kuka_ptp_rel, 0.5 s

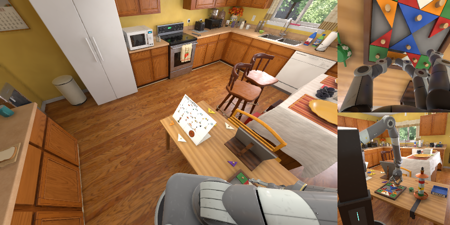R joints 94 55 17 113 -41 23 -103, 163 -448 76, 4 5 -100, 67 74 6, 7, tips 0 -17 176, 30 94 176, 0 13 178, -30 95 176. Torso joints 875. Base. Camera 18 164 1002, 66 7 -75, 11 -99 0

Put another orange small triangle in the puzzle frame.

PTP_REL {A1 -1.93, A2 2.24, A3 -1.84, A4 -1.19, A5 -0.17, A6 -1.75, A7 2.08}
GRIP(0.0)
